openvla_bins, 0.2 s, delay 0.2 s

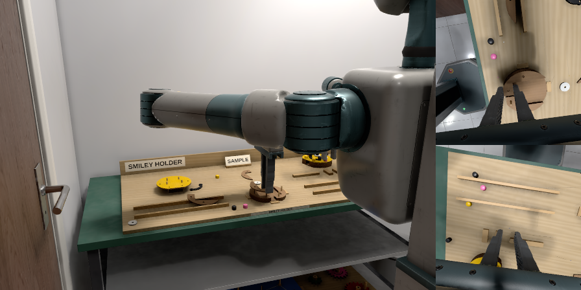R 416 42 1339, 1 96 28, -96 9 -25, 28. L 160 138 1157, 1 96 27, -26 -26 93, 23. Base. Camera 1334, -1 -96 -28

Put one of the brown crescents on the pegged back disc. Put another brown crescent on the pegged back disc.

128 128 128 128 128 128 55 129 130 129 128 128 128 35 128 128 128
